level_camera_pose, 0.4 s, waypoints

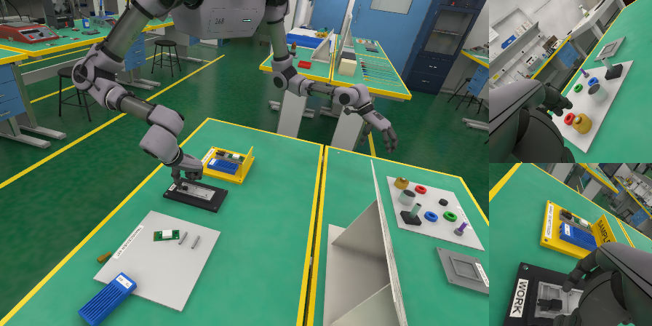R -127 587 728, 0 100 0, 65 0 76, 18, tips 15 24 125, 22 69 126, 5 44 70, -12 41 62, -27 38 57. L 584 513 971, 22 97 -13, -63 24 74, 96, tips 15 12 123, 26 -105 124, 5 -106 125, -16 -106 122, -40 -102 103. Base. Camera 641, 6 56 83, 99 -11 0
R468647432500600500565500576018t500500500i500500500m500500500r500500500l500500500 L646628493522597487437524574096t500500500i500500500m500500500r500500500l500500500 B500500500

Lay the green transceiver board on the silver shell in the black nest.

R467645422500600500594500534018m500499504r500499504l500500502
